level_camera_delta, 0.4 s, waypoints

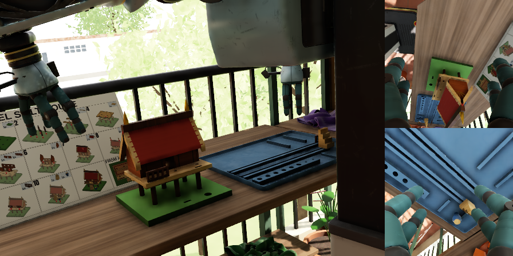R 291 238 1147, 0 100 -1, 28 1 96, 66, tips 19 -41 131, 19 41 131, -19 41 131, -19 -41 131. L -288 140 718, 14 98 16, -73 0 68, 112, tips 19 66 131, 19 -66 131, -19 -66 131, -19 66 131. Base. Camera 398, -2 23 97, 99 11 0

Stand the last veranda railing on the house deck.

R591580596501571499501t499500500i500500500m500500500r500500500 L500500501500500500499i500500500m500500500r500501500 B500500500
